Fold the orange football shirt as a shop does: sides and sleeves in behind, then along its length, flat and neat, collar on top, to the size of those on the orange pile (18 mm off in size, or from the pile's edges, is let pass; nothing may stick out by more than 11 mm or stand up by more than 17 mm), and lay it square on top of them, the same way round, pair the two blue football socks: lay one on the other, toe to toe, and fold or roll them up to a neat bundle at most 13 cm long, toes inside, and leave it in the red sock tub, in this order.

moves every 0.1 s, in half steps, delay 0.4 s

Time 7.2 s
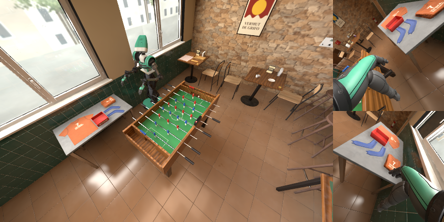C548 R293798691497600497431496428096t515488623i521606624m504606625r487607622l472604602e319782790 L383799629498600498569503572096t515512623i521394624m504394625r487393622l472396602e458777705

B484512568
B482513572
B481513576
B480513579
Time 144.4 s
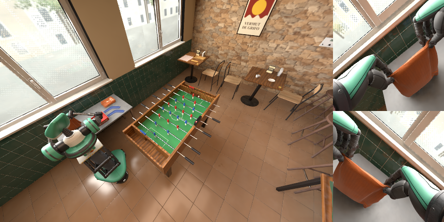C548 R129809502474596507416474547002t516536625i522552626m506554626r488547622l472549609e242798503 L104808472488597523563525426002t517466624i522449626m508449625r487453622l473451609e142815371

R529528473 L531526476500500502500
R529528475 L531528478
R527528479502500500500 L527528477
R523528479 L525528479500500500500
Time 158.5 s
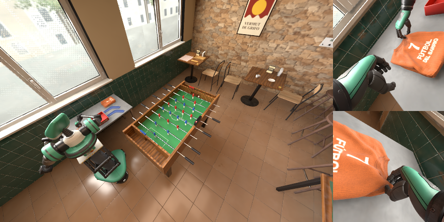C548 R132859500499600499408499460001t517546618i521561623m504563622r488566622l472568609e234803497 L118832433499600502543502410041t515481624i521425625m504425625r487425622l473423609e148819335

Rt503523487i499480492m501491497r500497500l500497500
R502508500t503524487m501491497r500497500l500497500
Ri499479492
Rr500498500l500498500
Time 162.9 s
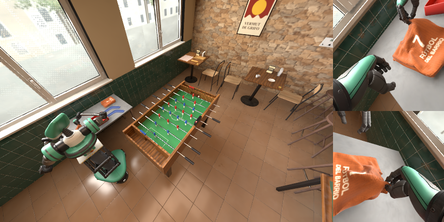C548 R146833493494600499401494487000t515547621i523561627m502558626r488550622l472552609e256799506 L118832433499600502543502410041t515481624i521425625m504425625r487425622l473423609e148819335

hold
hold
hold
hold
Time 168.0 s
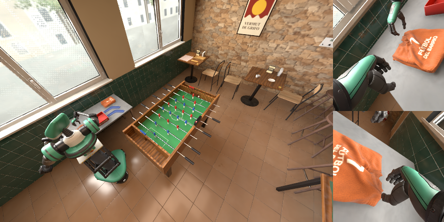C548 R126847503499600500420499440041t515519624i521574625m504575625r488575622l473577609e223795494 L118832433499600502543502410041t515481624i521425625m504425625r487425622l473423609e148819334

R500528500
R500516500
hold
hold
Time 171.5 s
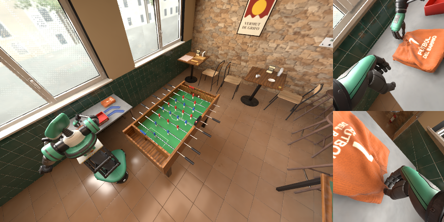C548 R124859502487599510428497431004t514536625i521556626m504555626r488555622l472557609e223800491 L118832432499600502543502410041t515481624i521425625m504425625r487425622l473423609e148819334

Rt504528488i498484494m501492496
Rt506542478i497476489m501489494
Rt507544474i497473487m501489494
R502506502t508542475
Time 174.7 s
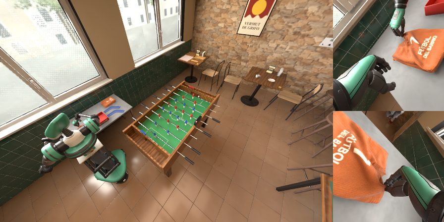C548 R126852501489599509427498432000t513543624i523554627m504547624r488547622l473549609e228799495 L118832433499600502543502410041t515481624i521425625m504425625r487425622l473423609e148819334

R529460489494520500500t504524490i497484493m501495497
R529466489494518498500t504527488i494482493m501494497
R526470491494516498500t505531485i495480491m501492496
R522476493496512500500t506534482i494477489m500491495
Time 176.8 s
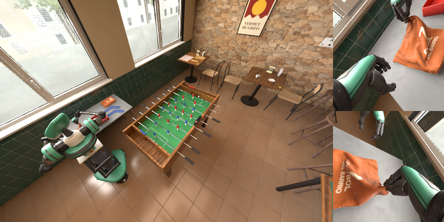C548 R143829496490599503408492463000t511546624i523554627m504551627r488547622l473549609e252798506 L115832437499600502537502407046t515484624i521422625m504422625r487422622l473420609e146818340

R545462486498518502500t510536480i498473488m503487493 L488500547500518500500
R545466486498516500500t509539476i495472486m502487492 L489500550500518500500
R545470486498516498500m498484491 L491500550500518500500
R547472486496516498500 L495502554502520500500
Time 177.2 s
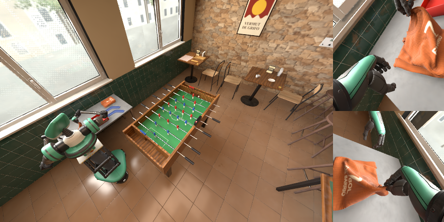C548 R151820493489599503404490473000t510546624i522554627m502551626r488547622l473549609e261795508 L112832445500600501526501403046t515484624i521422625m504422625r487422622l473420609e142817349

R547474486496516498500 L497504556502520500500
R547476486496514496500t509538477 L501506558502520500500
R545478486496514496500m501486492 L503506556502518500500
R543482488498514498500 L507508554500518500500
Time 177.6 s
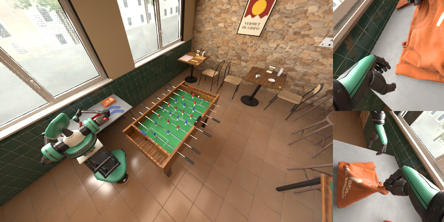C548 R161813490489599503402490486000t512547624i523554627m504551627r488547622l473549609e269792510 L110832456500600500512500401046t515484624i521422625m504422625r487422622l473420609e140815360

R541484488498512498500 L507508554500516500500
R537488490498510498500 L507506550502514502500
R532492492496510498500t508535479i495474487m501487492 L508506544502512502500
R526492491498508498500t507528486i496478491m501489494 L508506536502510500500
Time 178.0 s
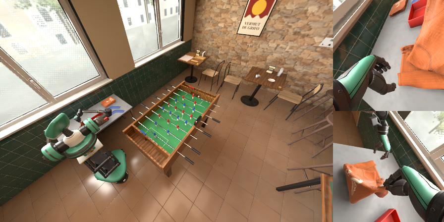C548 R169809488491600502400491496000t512547624i523554627m504551627r488547622l473549609e275790510 L110833467500600501499501400046t515484624i521422625m504422625r487422622l473420609e139813369

R522494493498506498500t506520491i496482493m501491495 L507504528500508500500
Rt506517493i497483494m502492496 L503502516
R504498498t507518493
L500498500502500500500
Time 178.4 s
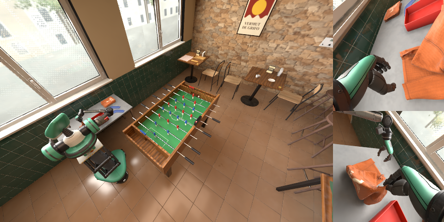C548 R178806486492600501400492505000t511547623i523554627m503551626r488547622l473549609e283785510 L112835479500600501487501401046t515484624i521422625m504422625r487422622l473420609e140808381

hold
hold
hold
hold
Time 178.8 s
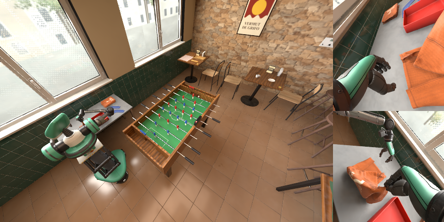C548 R180806485493600500401493507000t510546624i522554627m504552627r488547622l473549609e285785509 L113836482500600500484500401046t515484624i521422625m504422625r487422622l473420609e140807383

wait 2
L502500500
L510502507500504500500
L519506515500508500500
L527510521500510500500
L533514526500512500500
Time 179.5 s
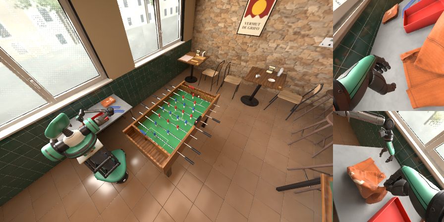C548 R180806485493600500400493507000t510546624i522554627m504552627r488547622l473549609e285785509 L113835482500600501484501401046t515484624i521422625m504422625r487422622l473420609e140808383

L539516528502516500500
L541522528502516500500
L543528528500516498500
L545530526500514498500
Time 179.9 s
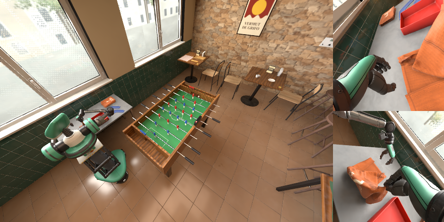C548 R180806485493600500400493507000t510546624i522554627m504552627r488547622l473549609e285785509 L117837485500600501478501402046t515484624i521422625m504422625r487422622l473420609e141807386

L543534522500510500500
L537540518500508500500
L523540511
L508540504
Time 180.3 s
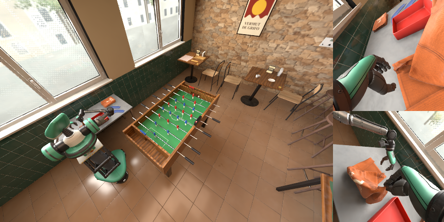C548 R180806485493600500400493507000t510546624i522554627m504552627r488547622l473549609e285785509 L127843492501600501466502406046t515484624i521422625m504422625r487422622l473420609e146808392

L502536502
L500530500
L500516500
L500504500
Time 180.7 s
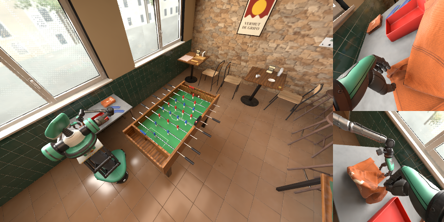C548 R180806485493600500400493507000t510546624i522554627m504552627r488547622l473549609e285785509 L133851495501600501462501407046t515484624i521422625m504422625r487422622l473420609e149809394

hold
hold
hold
L500502498
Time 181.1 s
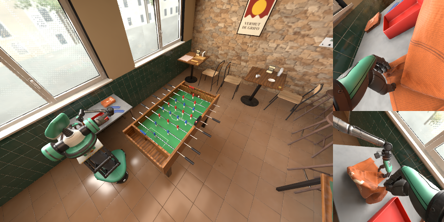C548 R180806485493600500400493507000t510546624i522554627m504552627r488547622l473549609e285785509 L133856495501600501462501407046t515484624i521422625m504422625r487422622l473420609e150810395

L500506500
L500506500
L500506500
hold
L500506498
hold
L500506500
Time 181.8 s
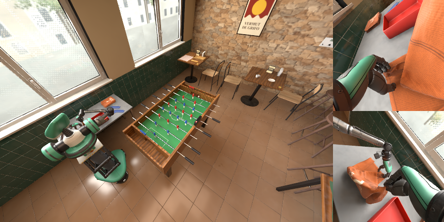C548 R180806485493600500400493507000t510546624i522554627m504552627r488547622l473549609e285785509 L133857495501600501462502407046t515484624i521422625m504422625r487422622l473420609e150810395

hold
L500508498
hold
hold
Lm500499501
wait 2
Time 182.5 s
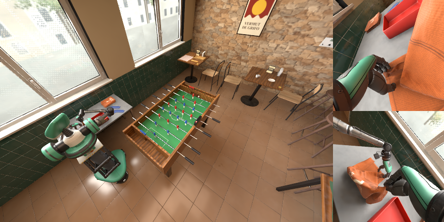C548 R180806485493600500400493507000t510546624i522554627m504552627r488547622l473549609e285785509 L133857495501600502462502407046t515484624i521423625m504423625r487422622l473420609e150811395

Lt500495500i500504500m500504500r500505500l500504500
hold
Lt500495500i500505500m500504500r500505500l500504500
Lt500496500i500504500m500504500r500505500l500504500
Lt500496500i500504500m500504500r500505500l500504500
Lt500496500i500504500m500504501r500505500l500504500
Lt500496500i500504500m500504501r500505500l500504500
Lt500496500i500504500m500504501r500506500l500505500
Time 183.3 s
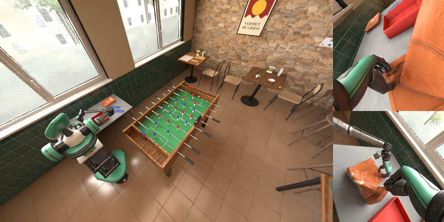C548 R180806485493600500400493507000t510546624i522554627m504552627r488547622l473549609e285785509 L133857495501600502462502407038t515480624i521426625m504426625r487427622l473424609e150811395

Lt500496500i500504500m500505500r500506500l500505500
Lt500495500i500504500m500505500r500506500l500505500
Lt500495500i500504500m500505500r500506500l500505500
Lt500495500i500504500m500504500r500506500l500505500
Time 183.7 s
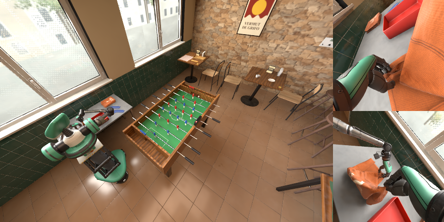C548 R180806485493600500400493507000t510546624i522554627m504552627r488547622l473549609e285785509 L133857495501600502462502407030t515476624i521430625m504431625r487433622l473429609e150810395

Lt500495500i500504500m500504500r500506500l500505500
Lt499495500i500505500m500504501r500506500l500505500
Lt499495500i500505500m500504501r500506500l500506500
Lt500494499i500505500m500504500r500506500l500506500
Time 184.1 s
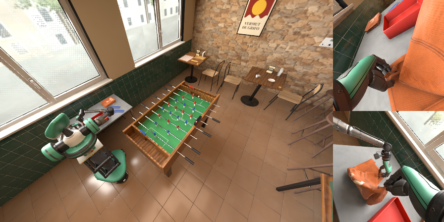C548 R180806485493600500400493507000t510546624i522554627m504552627r488547622l473549609e285785509 L133857495501600502462502407020t515471625i521434625m504437625r487441622l473436609e150810395

L498508498t500493499i500505500m500505500r500506500l500506500
Li500506500m500505500l500506500
Lt500494500i500506500m500505500l500506500
Lt500497500i500506500m500500499
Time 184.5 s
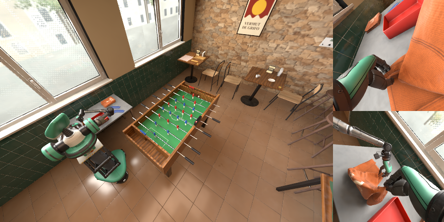C548 R180806485493600500400493507000t510546624i522554627m504552627r488547622l473549609e285785509 L133857495501600502462502407012t515467625i521438626m504441625r487448622l472442609e150810395

Lt499499499i500507499
Li500508499
Lt500489497i500506498m500502500r500498500l500498500
L500506498t502473490i499513494m500506498
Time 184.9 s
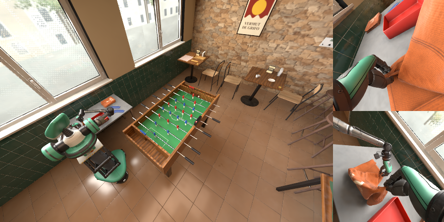C548 R180806485493600500400493507000t510546624i522554627m504552627r488547622l473549609e285785509 L133857496501600502462502407004t516464625i521443626m504444626r487453622l472450610e150810395

Lt505460480i498520490m501510496
L500508498t506457476i497524488m501511495
hold
hold
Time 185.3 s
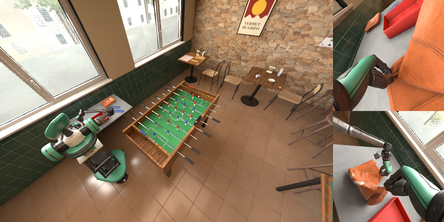C548 R180806485493600500400493507000t510546624i522554627m504552627r488547622l473549609e285785509 L133857495501600502462502407003t515464625i521447626m504444625r487452622l472450609e150810395

L500508498
Li497526487m500512494r500501500l500501500
hold
hold
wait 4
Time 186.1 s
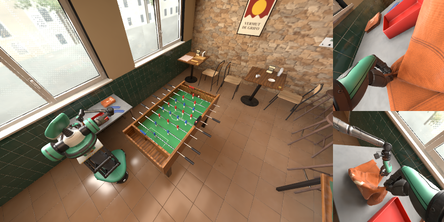C548 R180806485493600500400493507000t510546624i522554627m504552627r488547622l473549609e285785509 L133857495501600502462502407001t515460625i521445626m504444625r487452622l472450610e150810395

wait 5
L500506500
hold
hold
L500508498
hold
hold
hold
R498496502 L498498500
R498490502500502502500 L498490502500500500500
R498484500 L496480506502498500500t506458476
R498482500502504502500 L498470506
R498480500502504502500 L498464506500496500500
R498478500500504502500 L496462506i498527487
R496476500500504502500 L494458508502496500500
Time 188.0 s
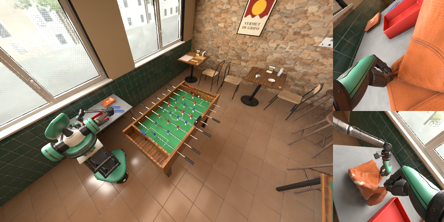C548 R180804485492600500401492508000t510546624i522554627m504552627r488547622l473549609e284784510 L132855496501600502462502407001t515460625i521445627m504444625r487452622l472450610e150810395

R496474500500504504500 L494454508502496500500
R496472500500504504500e494490504 L494452508502496500500l500501500
R496470500502504504500 L494450508502496500500
R496468502502504504500 L494448508502496500500
